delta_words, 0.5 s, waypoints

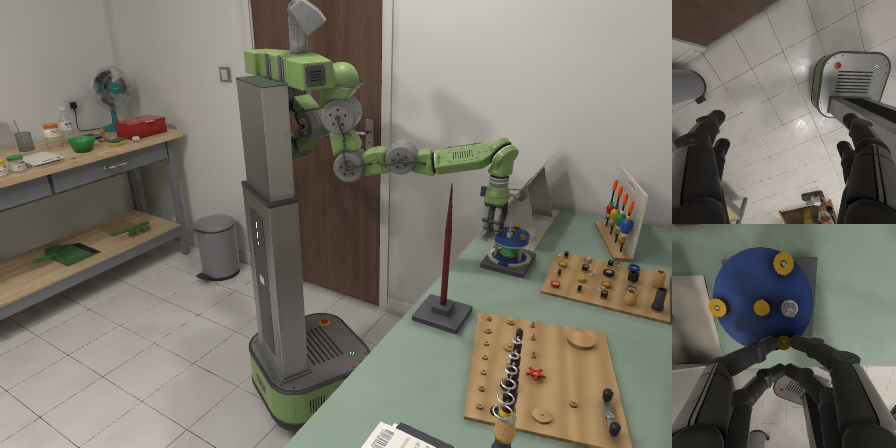R 498 694 1474, 0 100 0, -55 0 -83, 13, tips 18 -15 146, 18 14 146, -18 7 146, -18 -5 146. L -348 696 2166, 0 100 0, 48 0 -88, 126, tips 18 74 147, 18 -74 147, -18 -74 147, -18 74 147. Base. Camera 820, -1 41 91, 100 3 0

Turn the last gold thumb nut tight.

R up 1 tipaway 0 open 8t500496500i500504500m500506500r500494500 L right 0 tipaway 0
